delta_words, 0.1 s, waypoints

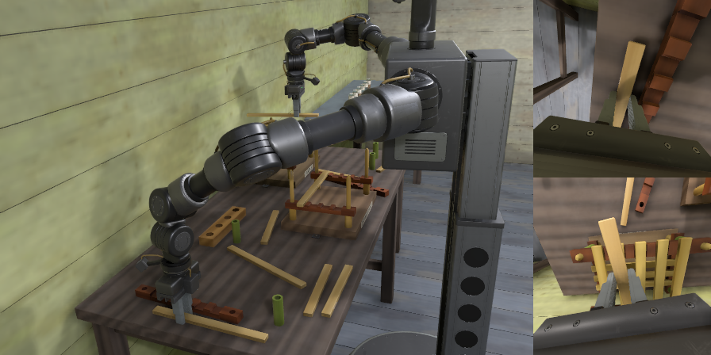R 97 471 1890, 0 100 0, -26 0 -97, 21. L -236 702 926, 0 100 -1, 41 0 91, 21. Base. Camera 715, -2 37 93, 100 6 0

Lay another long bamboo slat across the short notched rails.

R right 1 tipaway 0 close 21 L up 50 ccw 1 close 21 B500500500
